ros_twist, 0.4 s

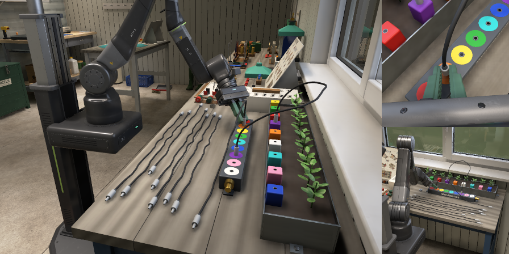R 618 -17 914, 49 -52 -70, -73 -68 0, 11. Base. Camera 678 -957 1278, -24 89 -39, 97 25 -1

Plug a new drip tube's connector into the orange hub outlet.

twist: {linear: {x: -0.001, y: 0.001, z: -0.030}, angular: {x: 0.00, y: 0.00, z: 0.00}}
gripper: {position: 0.000}
cmd_vel: {linear: {x: 0.000, y: 0.000}, angular: {z: 0.000}}
